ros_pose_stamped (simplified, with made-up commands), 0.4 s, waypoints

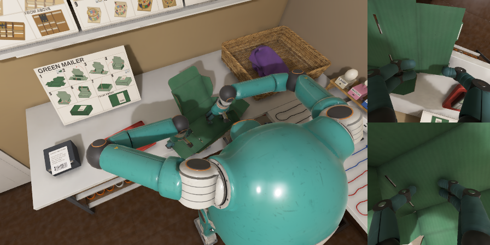R 412 -61 20, 14 3 -99, 2 100 3, 44, tips 0 -34 144, 12 26 145, -12 28 146. L 359 169 27, 24 -5 -97, -32 94 -13, 46, tips 0 32 129, 12 -31 131, -12 -31 131. Base. Camera -119 346 936, 52 -22 -83, -37 -93 2
right_pose: {position: {x: 0.4125, y: -0.0609, z: 0.0197}, orientation: {x: 0.010, y: 0.997, z: 0.017, w: 0.072}}
right_gripper: {position: 0.0439}
right_thumb: {thumb_x: 0.0000, thumb_y: -0.0340, thumb_z: 0.1442}
right_index: {index_x: 0.0115, index_y: 0.0259, index_z: 0.1454}
right_middle: {middle_x: -0.0115, middle_y: 0.0281, middle_z: 0.1458}
left_pose: {position: {x: 0.3590, y: 0.1694, z: 0.0265}, orientation: {x: -0.170, y: 0.978, z: -0.047, w: 0.113}}
left_gripper: {position: 0.0459}
left_thumb: {thumb_x: 0.0000, thumb_y: 0.0321, thumb_z: 0.1292}
left_index: {index_x: 0.0115, index_y: -0.0309, index_z: 0.1306}
left_middle: {middle_x: -0.0115, middle_y: -0.0310, middle_z: 0.1306}
base: {forward: 0.0000, left: 0.0000, turn_left: 0.000}

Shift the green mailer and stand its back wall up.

right_pose: {position: {x: 0.4095, y: -0.0587, z: 0.0049}, orientation: {x: 0.010, y: 0.997, z: 0.030, w: 0.067}}
right_gripper: {position: 0.0409}
right_thumb: {thumb_x: 0.0000, thumb_y: -0.0286, thumb_z: 0.1446}
right_index: {index_x: 0.0115, index_y: 0.0284, index_z: 0.1464}
right_middle: {middle_x: -0.0115, middle_y: 0.0290, middle_z: 0.1460}
left_pose: {position: {x: 0.3585, y: 0.1700, z: 0.0296}, orientation: {x: -0.170, y: 0.978, z: -0.045, w: 0.112}}
left_gripper: {position: 0.0456}
left_thumb: {thumb_x: 0.0000, thumb_y: 0.0323, thumb_z: 0.1292}
left_index: {index_x: 0.0115, index_y: -0.0303, index_z: 0.1306}
left_middle: {middle_x: -0.0115, middle_y: -0.0306, middle_z: 0.1304}
